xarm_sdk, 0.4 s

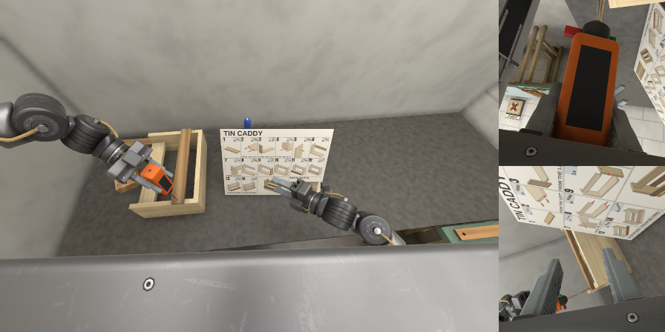R 388 -108 195, 60 72 -34, -22 -26 -94, 44. L 362 238 295, -31 -70 -65, 91 -41 0, 42. Base. Camera 115 -5 765, 53 -2 -85, -3 -100 0
right.set_servo_cartesian([388.1, -107.6, 194.5, -109.7, 0.2, -40.1])
right.set_gripper_position(342)
left.set_servo_cartesian([361.5, 237.5, 295.0, -179.6, 49.8, 66.3])
left.set_gripper_position(322)
base.move(0.0, 0.0, 0.0)

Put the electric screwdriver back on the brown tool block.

right.set_servo_cartesian([390.4, -106.3, 193.7, -109.8, 0.3, -40.1])
left.set_servo_cartesian([364.6, 236.9, 314.1, -179.4, 49.5, 65.7])
left.set_gripper_position(246)
